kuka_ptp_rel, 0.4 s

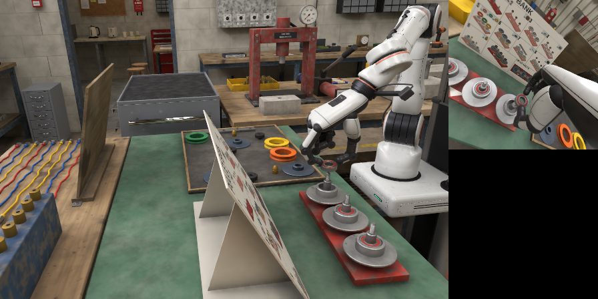R joints -46 -5 110 -51 63 47, 481 316 120, 0 -1 -100, 100 -4 0, 18, tips 24 39 155, 24 94 157, 9 64 89, -14 61 80, -31 60 72. Torso joints 347. Base. Camera 854 1091 501, -12 -92 -37, -99 14 -3

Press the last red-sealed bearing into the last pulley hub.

PTP_REL {A1 -0.03, A2 0.12, A3 0.40, A4 -0.07, A5 -0.51, A6 0.55}
GRIP(3.3)
